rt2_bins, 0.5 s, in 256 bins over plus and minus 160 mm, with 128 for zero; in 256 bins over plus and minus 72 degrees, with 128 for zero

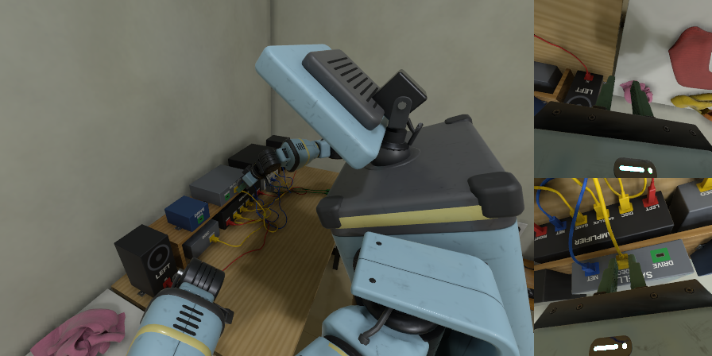R 631 -247 163, 66 1 -75, -1 100 0, 19. L 468 284 141, 50 0 -86, 0 100 0, 28. Base. Camera 111 492 706, 41 -77 -48, -89 -46 -1

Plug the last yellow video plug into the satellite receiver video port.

0 137 128 128 128 128 128 255 128 128 128 128 128 128 191 128 128 128
